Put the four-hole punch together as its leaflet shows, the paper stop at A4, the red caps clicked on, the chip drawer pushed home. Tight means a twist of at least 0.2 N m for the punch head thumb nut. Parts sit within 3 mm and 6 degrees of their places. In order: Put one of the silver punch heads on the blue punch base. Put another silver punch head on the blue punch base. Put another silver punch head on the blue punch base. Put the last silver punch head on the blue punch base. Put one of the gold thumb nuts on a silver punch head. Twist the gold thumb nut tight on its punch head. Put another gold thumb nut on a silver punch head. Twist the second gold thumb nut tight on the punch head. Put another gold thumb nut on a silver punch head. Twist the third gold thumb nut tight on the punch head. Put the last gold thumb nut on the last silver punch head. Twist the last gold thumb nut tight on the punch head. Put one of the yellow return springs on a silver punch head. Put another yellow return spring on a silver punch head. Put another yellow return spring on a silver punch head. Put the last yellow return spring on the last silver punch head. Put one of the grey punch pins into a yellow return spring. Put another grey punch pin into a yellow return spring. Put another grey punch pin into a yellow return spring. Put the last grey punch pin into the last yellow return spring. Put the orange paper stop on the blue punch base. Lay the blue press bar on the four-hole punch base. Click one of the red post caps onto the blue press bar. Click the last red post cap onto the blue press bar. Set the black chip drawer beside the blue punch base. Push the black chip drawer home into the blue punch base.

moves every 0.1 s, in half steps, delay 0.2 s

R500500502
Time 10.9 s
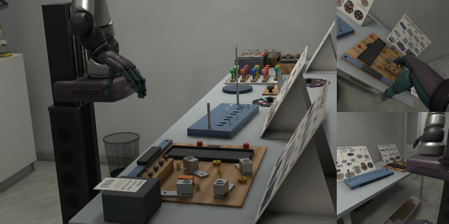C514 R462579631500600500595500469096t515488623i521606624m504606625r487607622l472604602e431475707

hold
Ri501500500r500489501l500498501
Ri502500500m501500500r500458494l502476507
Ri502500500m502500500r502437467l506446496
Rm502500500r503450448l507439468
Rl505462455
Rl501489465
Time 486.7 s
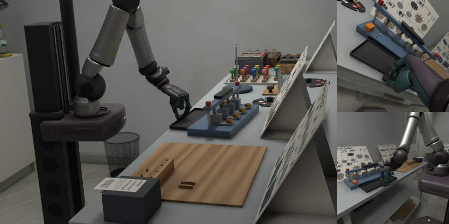C514 R506632758509600497589491456014t516525625i523552624m506556623r490543556l478542551e462513718

Rt502515495i498492498m500498501
R494500501t502515494i498491497
Rt499495504i502501502m501506506r500497510l501497508
Rt500497503m501503504
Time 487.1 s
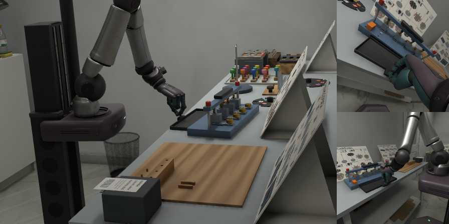C514 R502632760509600497588490454000t516542621i522549624m505548620r490543556l478542551e462513720

Rt500499502m501502503
Rt500504501
hold
R498500498t500504500
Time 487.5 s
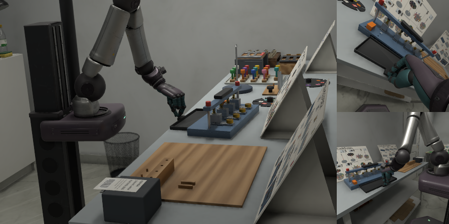C514 R502632760509600497588490454000t515539624i524549625m506551624r490540566l478539559e462513720

Rt502512495i499496498m500495498r500500499
Rt503522490i497491496m499490495r500500497l501500498
Rt504528486i496487494m498486493
R498500500r500500497l501501497
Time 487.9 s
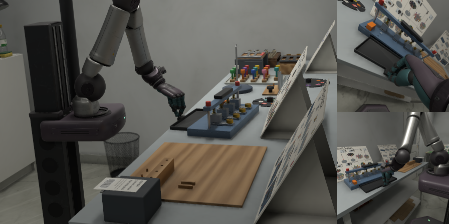C514 R502632760509600497588490454000t515542624i524549625m506550625r490540565l478539559e461513720

Rm498489493l501500498
R498496500t502519490i495493496m498493495
R498494500t500501497i498506500m498507499r500500501l500500501
R498490498t499482500i499519501m499520502r500500502l500500503
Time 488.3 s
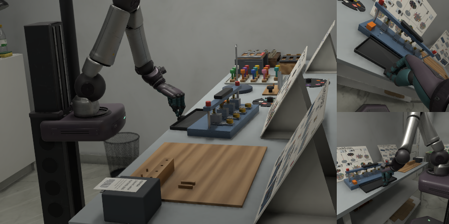C514 R502632760509600497588490454000t517544623i526547624m508548624r490540562l479539556e461513720

R498488498t500477501i501519501m500523503
R503490496t500479502i501516501m500517502r500500502l500500502
R507494497502498502500i499509500r500500502
R511498496501496504500i499504500l500500501
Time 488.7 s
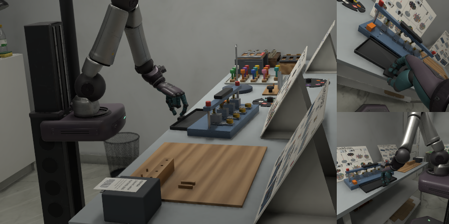C514 R502631760509600497589490454025t516528623i525566626m506569626r490540564l479539558e460512720

R513498495503494507500t499499501
R513498495503494507500
R511498494503496507500t499501501i499499500m500499500
R509500496t500501500
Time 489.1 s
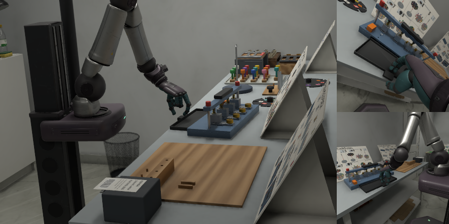C514 R504630760506600498590493456037t515521624i525572626m506572626r490540566l479539559e459512718

R505502497499498504500
hold
hold
hold
